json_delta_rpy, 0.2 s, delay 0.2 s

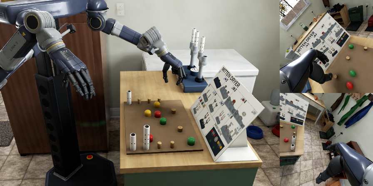R 464 -362 370, 0 0 -100, 100 0 0, 96, tips 15 -12 123, 21 106 124, 4 106 125, -13 107 122, -28 104 102. L 591 127 230, 0 0 -100, -98 -22 0, 40, tips 15 -19 125, 23 -74 125, 6 -75 125, -10 -40 66, -21 -39 60. Base. Camera 1016 -884 756, -45 75 -48, 86 52 1

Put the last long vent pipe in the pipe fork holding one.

{"left": {"position": {"x": 1.5, "y": -46.9, "z": -12.2}, "rotation": {"roll": 0.2, "pitch": 0.3, "yaw": -1.3}}}
